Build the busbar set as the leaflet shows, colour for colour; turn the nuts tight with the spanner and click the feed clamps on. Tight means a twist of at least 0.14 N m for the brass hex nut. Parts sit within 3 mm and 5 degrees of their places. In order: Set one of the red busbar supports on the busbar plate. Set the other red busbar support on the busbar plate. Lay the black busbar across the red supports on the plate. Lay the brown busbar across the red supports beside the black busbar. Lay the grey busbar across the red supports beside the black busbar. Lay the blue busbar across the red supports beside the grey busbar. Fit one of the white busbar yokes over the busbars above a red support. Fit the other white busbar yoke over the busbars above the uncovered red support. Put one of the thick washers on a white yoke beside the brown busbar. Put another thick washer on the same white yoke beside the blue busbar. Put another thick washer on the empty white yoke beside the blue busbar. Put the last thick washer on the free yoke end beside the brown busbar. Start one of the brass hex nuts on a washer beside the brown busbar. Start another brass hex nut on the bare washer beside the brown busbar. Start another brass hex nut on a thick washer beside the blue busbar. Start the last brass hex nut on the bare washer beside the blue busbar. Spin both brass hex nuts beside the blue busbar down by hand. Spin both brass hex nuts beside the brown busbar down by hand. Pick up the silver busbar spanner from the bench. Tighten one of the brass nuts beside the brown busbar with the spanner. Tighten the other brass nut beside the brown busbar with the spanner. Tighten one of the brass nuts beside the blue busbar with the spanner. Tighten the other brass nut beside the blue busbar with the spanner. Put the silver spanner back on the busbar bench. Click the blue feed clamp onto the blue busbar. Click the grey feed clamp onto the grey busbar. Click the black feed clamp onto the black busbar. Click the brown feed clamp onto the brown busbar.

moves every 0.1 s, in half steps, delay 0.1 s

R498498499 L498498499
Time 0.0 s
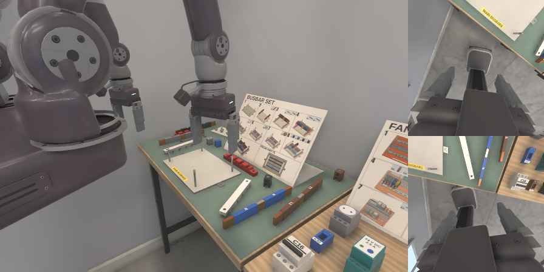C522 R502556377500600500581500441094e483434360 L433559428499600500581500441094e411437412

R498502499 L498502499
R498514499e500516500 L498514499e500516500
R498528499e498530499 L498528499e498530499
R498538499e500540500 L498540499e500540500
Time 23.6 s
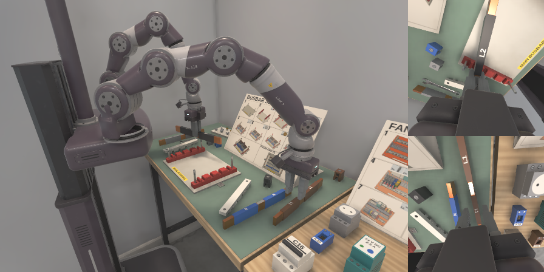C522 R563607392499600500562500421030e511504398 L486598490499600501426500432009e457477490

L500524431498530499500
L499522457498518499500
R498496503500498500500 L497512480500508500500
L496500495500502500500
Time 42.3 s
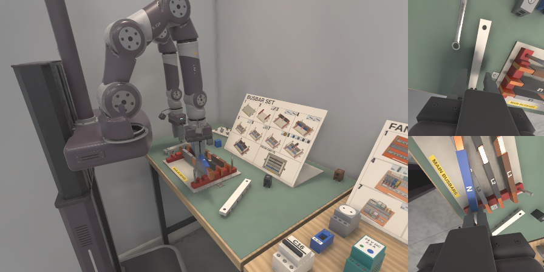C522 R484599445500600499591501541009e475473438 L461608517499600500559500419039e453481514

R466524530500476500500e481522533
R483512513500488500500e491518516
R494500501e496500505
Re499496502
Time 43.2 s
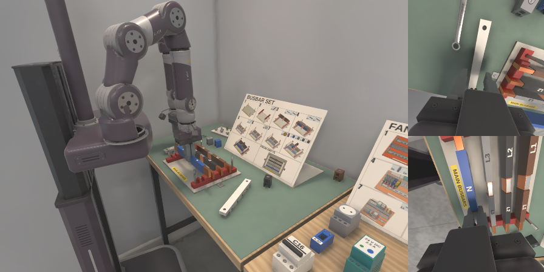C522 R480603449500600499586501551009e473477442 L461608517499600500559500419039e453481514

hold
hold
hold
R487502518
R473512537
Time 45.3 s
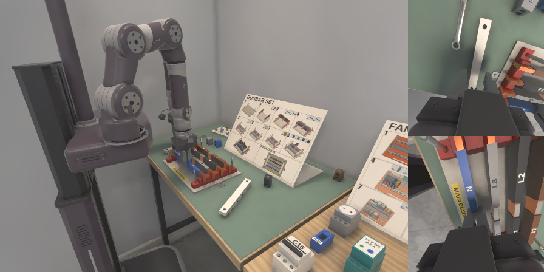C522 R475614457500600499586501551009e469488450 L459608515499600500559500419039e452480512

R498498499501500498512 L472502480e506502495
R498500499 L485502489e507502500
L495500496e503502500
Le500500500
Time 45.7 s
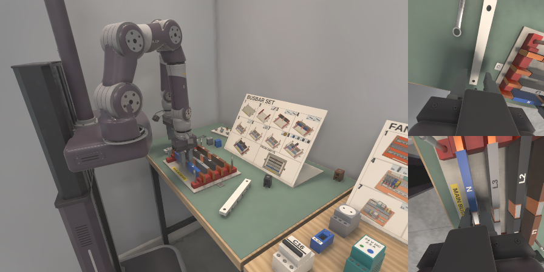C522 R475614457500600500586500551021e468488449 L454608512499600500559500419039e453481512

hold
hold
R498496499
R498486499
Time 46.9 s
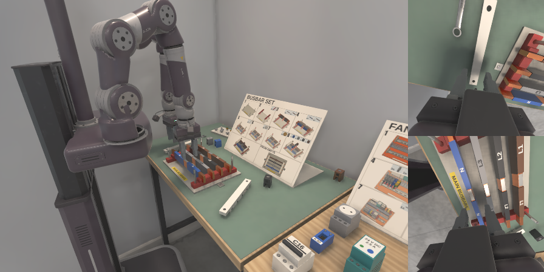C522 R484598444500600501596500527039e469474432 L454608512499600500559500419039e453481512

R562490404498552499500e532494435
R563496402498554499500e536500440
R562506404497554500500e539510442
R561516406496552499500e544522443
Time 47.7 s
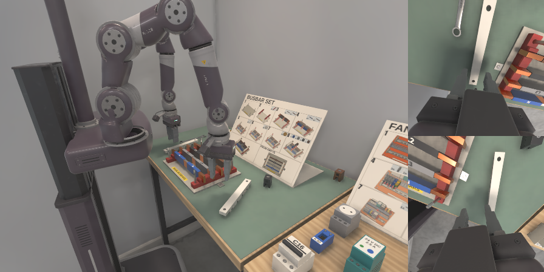C522 R510602407499600502590501455039e486481405 L454608512499600500559500419039e452481512

R521528464497520498500
R508518481498510499500
hold
hold
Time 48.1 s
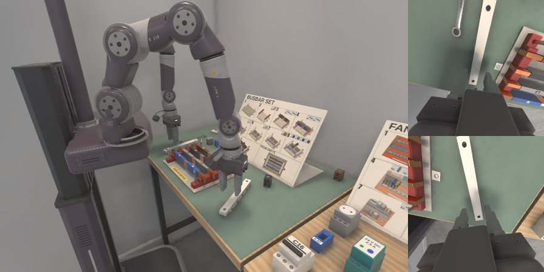C522 R514608400500600501583501444039e490485402 L454608512499600500559500419039e452481512

R499498502498500499500
hold
hold
L515510511
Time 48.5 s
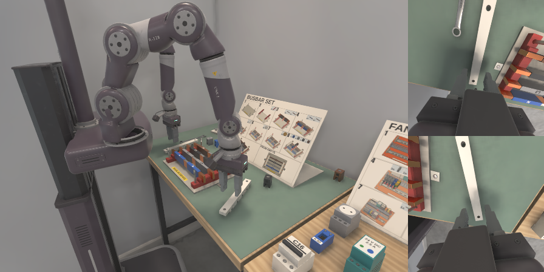C522 R514607400500600500583500444039e490485402 L454608512499600500559500419039e452481512

L531524522
L530536524
L522542518501500498500
L510536510
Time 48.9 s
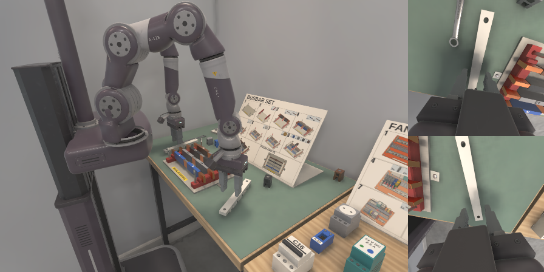C522 R514608400500600500583500444039e490485402 L460615516499600500559500419039e458488516

L499526502
L497514500
hold
hold
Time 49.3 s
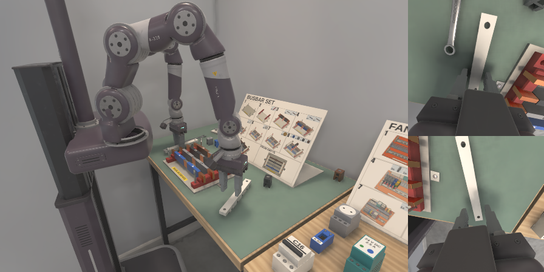C522 R514607400500600500583500444039e490485402 L461620517500600500559500419039e460492517

L498498499500500500460
hold
hold
hold
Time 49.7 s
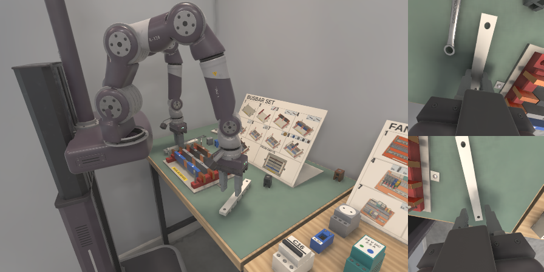C522 R514608400500600500583500444039e490485402 L461620517499600500559500419023e460492516

hold
L497492500
L498480499
L501460481500502500500
L501442461500504500500e480446459
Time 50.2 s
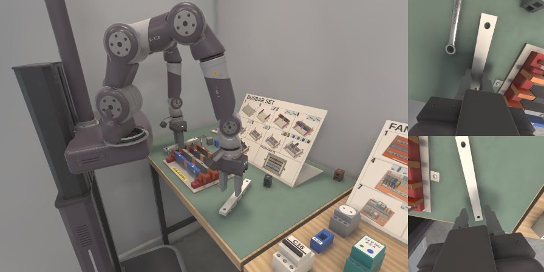C522 R514607400500600500583500444039e490485402 L461615515500600500558500419023e458487514

L503436441500506500500
L506440427500508500500
L506446427500508500500
L507450436499506502500
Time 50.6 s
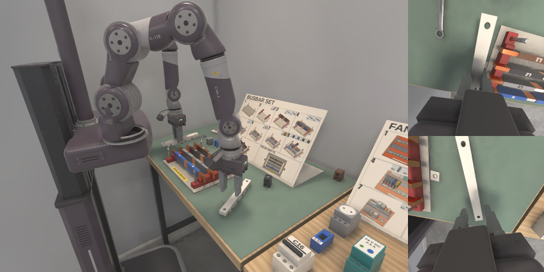C522 R514608400500600500583500444039e491485402 L462601499500600500553500415023e455475500

R497498500 L506464447499506502500
L503478462
L500490480500502500500
hold
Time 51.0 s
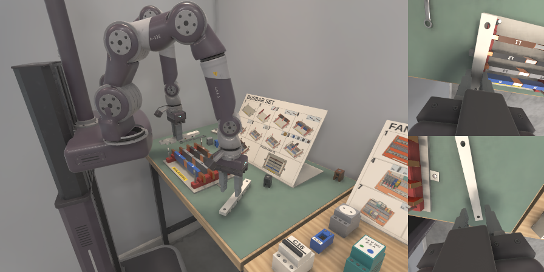C522 R514608400500600500583500444039e490485402 L463598492499600500551500414023e452471493

hold
hold
hold
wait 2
L499496502
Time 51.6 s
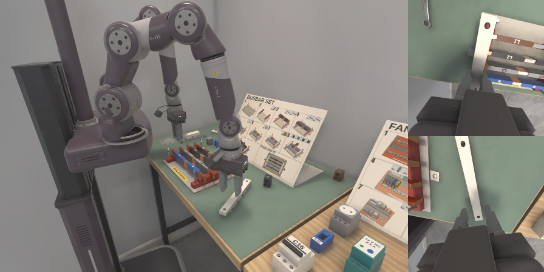C522 R514608400500600500583500444039e490485402 L463598492499600500551500414023e452471493

hold
hold
hold
L511500495
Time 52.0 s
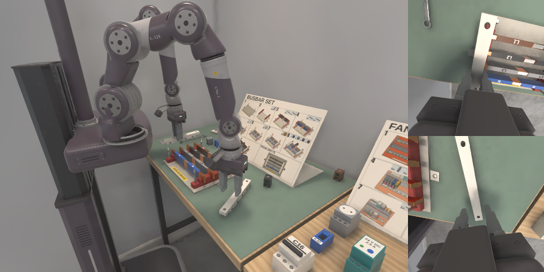C522 R514608400500600500583500444039e490485402 L464597493499600500551500414023e452471493

L521502491
L523502489
L520502490
L511502495
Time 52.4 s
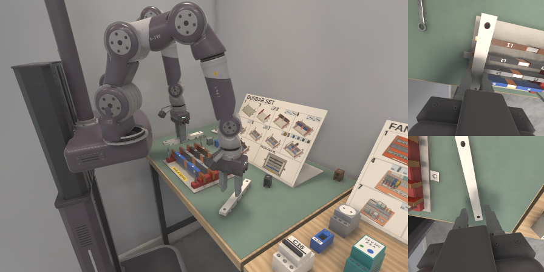C522 R514608400500600500583500444039e490485402 L469598490499600500551501414023e454472492

L500502500
L497506500
L497512500
L499514502
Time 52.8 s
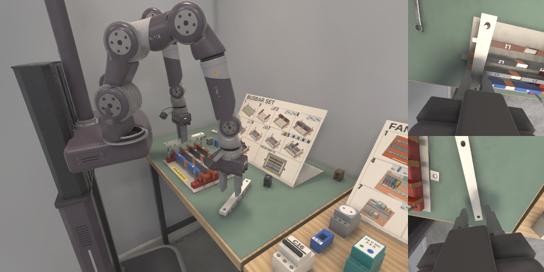C522 R514608400500600500583500444039e490485402 L469601490499600500551500414023e455474491

L499514502
L497514500
L497512500
L497508500
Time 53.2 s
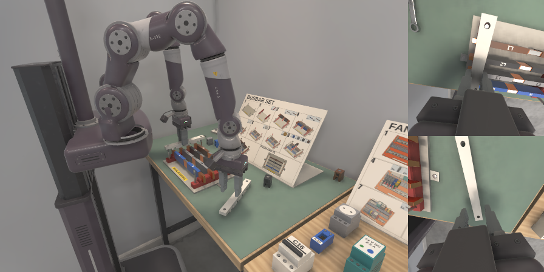C522 R514608400500600500583500444039e490485402 L469604490499600500551500414023e458477491

hold
hold
hold
R509508519 L497506500
R521522535 L499514502
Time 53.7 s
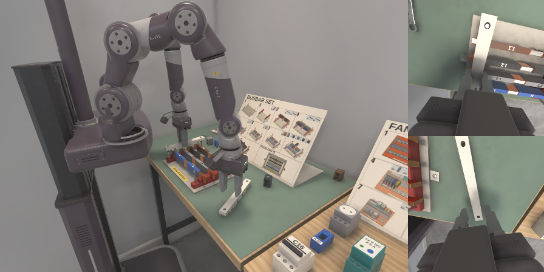C522 R515608401500600500583500444039e491486403 L469605490499600500551500414023e459478491

R521534535 L499518502
R514540525500500500500 L496516502
R506538512 L497508500
R499528504 L497500500501500498513
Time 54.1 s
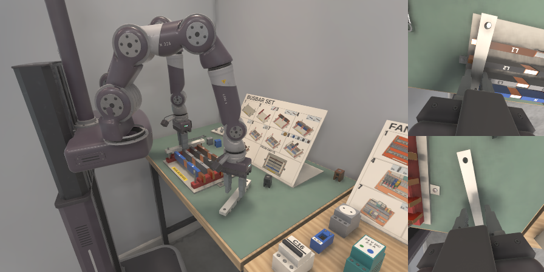C522 R519617407499600500583501444039e497494407 L469608490499600500551500414023e461481491

R497514500 Le492502501
R497502500 L497500500500500500500
hold
R499498502500500500460
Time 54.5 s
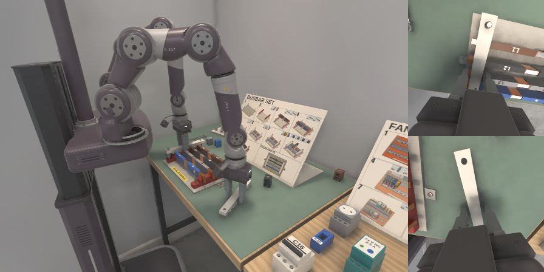C522 R519619407500600500583500444039e498495407 L469608490499600500551500414036e461481491

hold
hold
hold
L499496502
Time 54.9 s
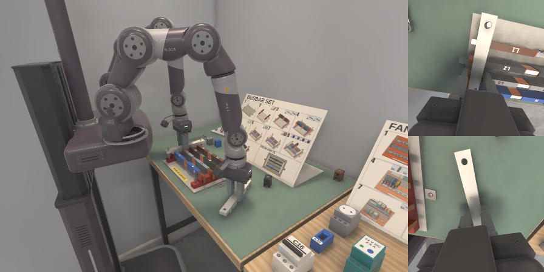C522 R519619407500600500583500444023e498495407 L469608490499600500551500414036e461481491

L499482502
L499468504500498500492
L511458523500486500500
R497496500 L527454544500470500500
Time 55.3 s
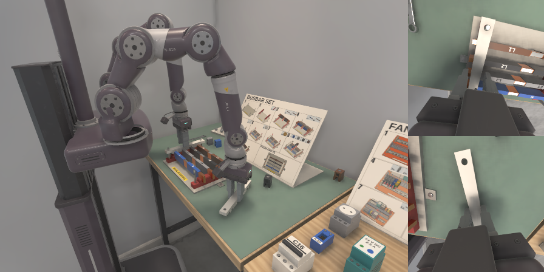C522 R519619407500600500583500444023e498495407 L470602492500600500555500416028e457476493

R497490500 L546466570500452500500
R496478505500502500500 L558482591500440500500
R485456521500510500500 L562496599500436500500
R472436539500520500500 L564504603500432500500
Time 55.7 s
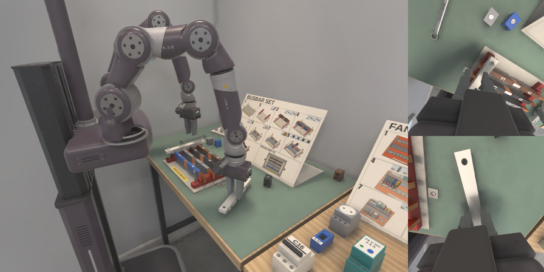C522 R518614408500600500581500441023e495491408 L483598510499600499584500446028e457475506

R455432559500528500500 L562512602501432498500
R443438572502536501500 L561518601503434500500
R441444575502536501500 L562522599503434500500
R447452570502534501500 L563522600501434498500
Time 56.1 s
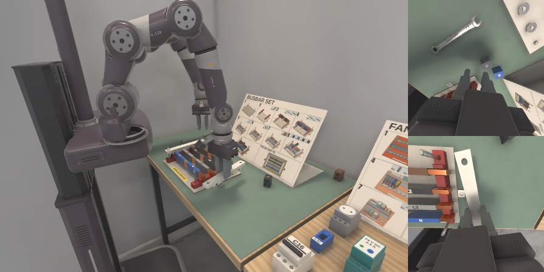C522 R506600424501600499562499421023e483478417 L499602534499600499600501500028e462485519

R457468556500528503500 L565522601501434498500
R470484538500520503500 L563522597503436500500
R483494520502510501500 L562522592503438500500
L555522584502442497500
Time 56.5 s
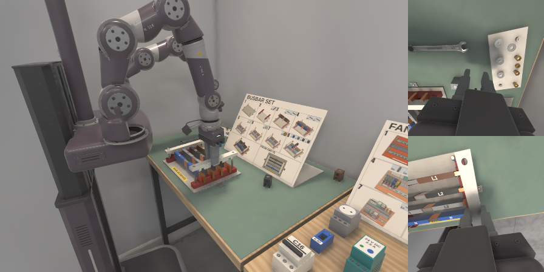C522 R501597432500600499552500414023e477474423 L513607555499600499588502547028e468500530

L540526564502456497500
L525528538503472500500
L512518518
L504506505501496498500
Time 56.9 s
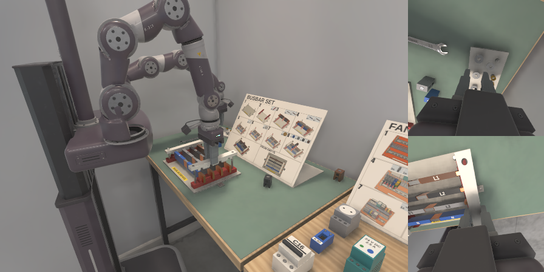C522 R501597432500600500552500414023e477474423 L518612563499600499578501562028e470513535

L500500497
hold
hold
hold
L500498497
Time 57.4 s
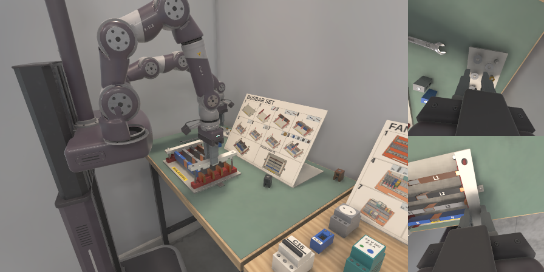C522 R501597431499600500552500414023e478474423 L518612563499600499578501562028e470513535

L500498497
L500498497
hold
hold
hold
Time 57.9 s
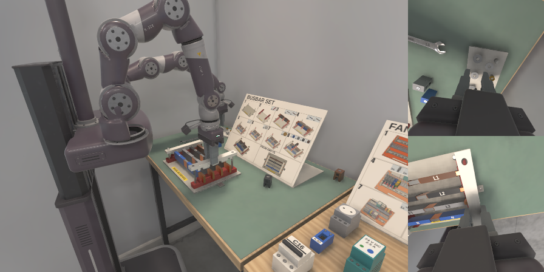C522 R501597431500600500552500414023e477474423 L518612563499600499578501562028e470513535

R498498513
R500500527500502500500
R500502527
R501504523
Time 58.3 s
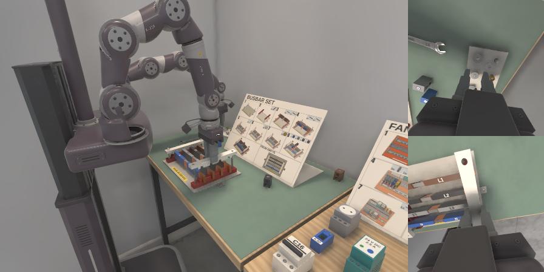C522 R501597436499600499551500414023e478475426 L518612563499600499578501562028e470513535

R499502512
R498502503
R498506499
R498512499
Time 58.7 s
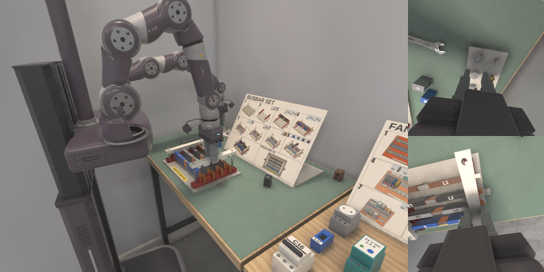C522 R501599438499600500551500414023e478476427 L518612563500600499578501562028e470513535

R498514499
R498514499
R498514499
R497512498
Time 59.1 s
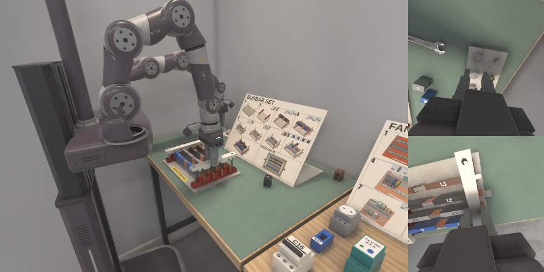C522 R501603438499600499551500414023e481479428 L518612563500600499578501562028e470513535

R498508499
hold
hold
hold
R498506499 L508508486
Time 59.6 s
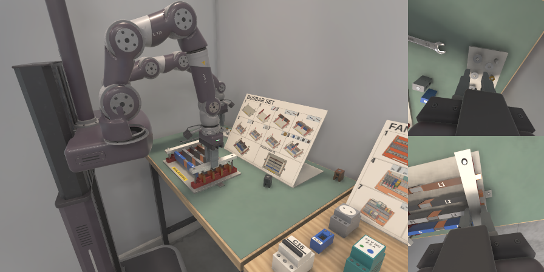C522 R501604438499600500551500414023e481480428 L518612563499600499578501562028e470513535

R498514499 L516516475502500501500
R498518499 L511512481
R497514498
R498508499501500498500 L497506500
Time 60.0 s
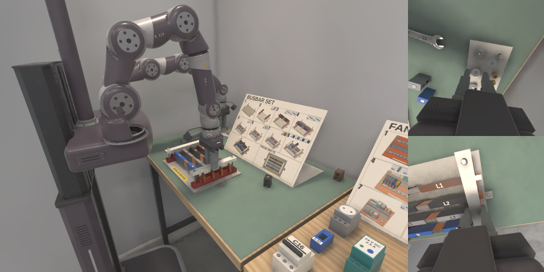C522 R501607438499600499551500414023e483483429 L521615559499600500578501562028e472516533

R498502499501500498513 L496512499
L497516498
L498514499
L500508500
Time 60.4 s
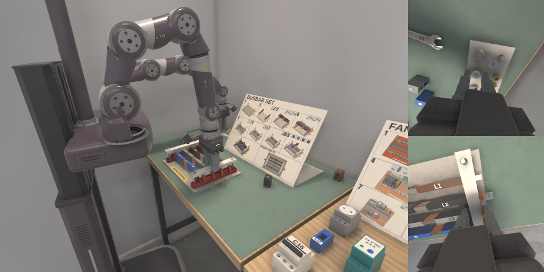C522 R501608438500600500551500414036e484483429 L520618559499600500578501562028e472518533

R498496499
R498482499
R499468494500502500500 L497496498500500500472
R501458471500510500500
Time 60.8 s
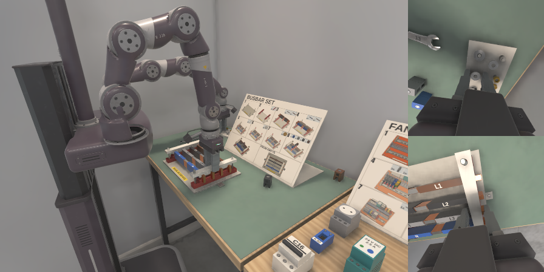C522 R501604437500600500550500414036e482480428 L520619559499600500578501562021e472519533

R505454445500520500500
R513466413499532502500
R518482390499542502500
R521490379500548500500
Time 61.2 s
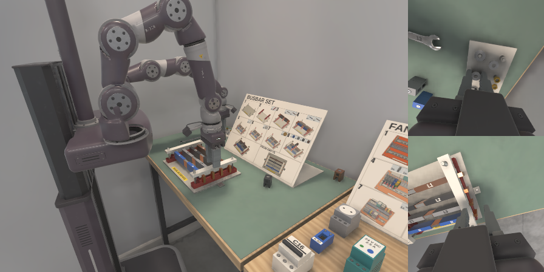C522 R504597420500600501529501404036e480474415 L520619559499600500578501562020e472519533

R519490378498546499500 L498496499
R518488380497546500500 L498488499
R517490381497546500500 L495478496501502498500
R517490381497546500500 L485462479500510500500
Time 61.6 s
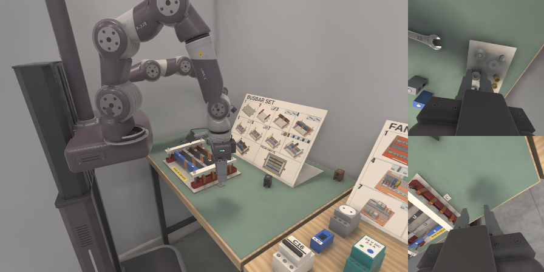C522 R508595398500600501499501400036e481474399 L520617559499600500578501562020e472516533

R516490388497542500500 L473450456500520500500
R512492412497532500500 L458454428500530500500
R508494441497522500500 L446468407499538502500
R503496468497512500500 L441474401499542502500
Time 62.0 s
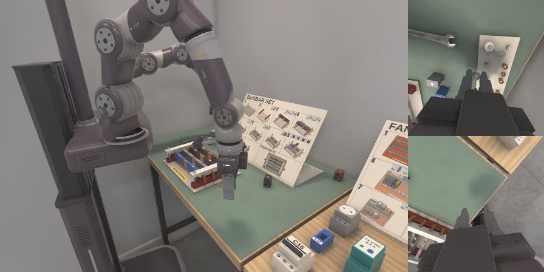C522 R512593375499600501470501405036e481475388 L512608544500600501590499544020e469498525

R500498490 L440476402498542503500
L440476402498544503500
L440476402499544502500
L443478405499540502500
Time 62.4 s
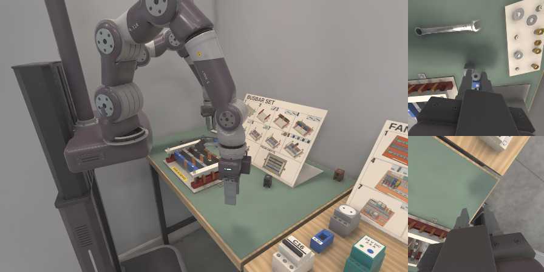C522 R512593374499600500468500405036e481475388 L501603526500600501599500516020e464485512

L448482411496538502500
L459496434496530502500
L472510457499518502500
L485508479500510500500
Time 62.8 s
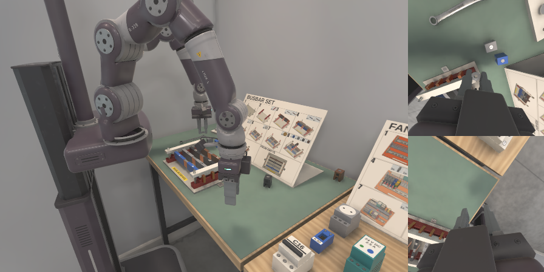C522 R512593374499600500468500405036e481476388 L491601508499600501600501490020e462480504

hold
hold
hold
hold
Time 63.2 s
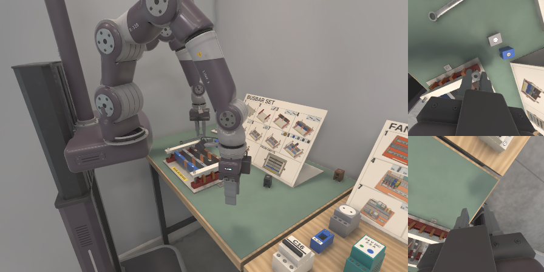C522 R512593374499600500468500405036e481475388 L490602507499600501599501488020e462480503

hold
R498498503 L498500503
hold
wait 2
L495498489
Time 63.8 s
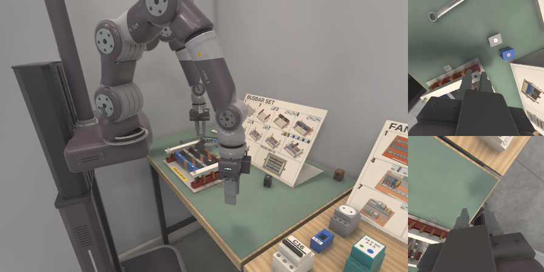C522 R512593374499600500468500405036e481475388 L490602507499600501599501488020e462480503

L495500479
L496502478497498500500
L497502480
L497502490
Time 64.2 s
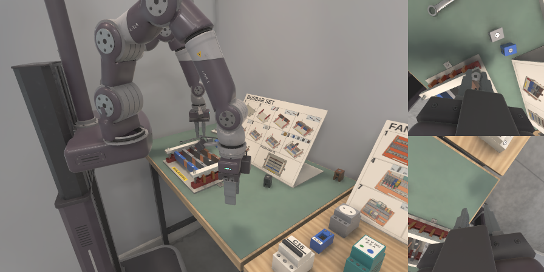C522 R512593374499600500468500405036e481475388 L490602503499600500599501489020e462481501

L497502498
L497508500
L497512500
L499508502
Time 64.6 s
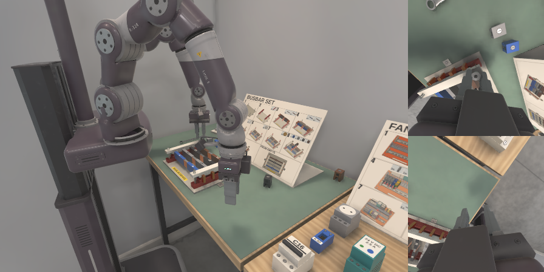C522 R512593374499600500468500405036e481475388 L490604502499600500599501489020e463482501

hold
hold
hold
L497506500
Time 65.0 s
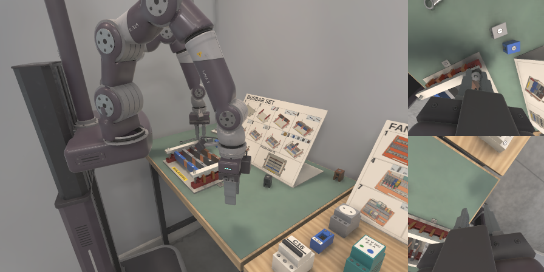C522 R512593374499600500468500405036e481475388 L490605502499600500599501489020e463482501

L497514500
hold
L496502502501500498510
L496502502501500498509
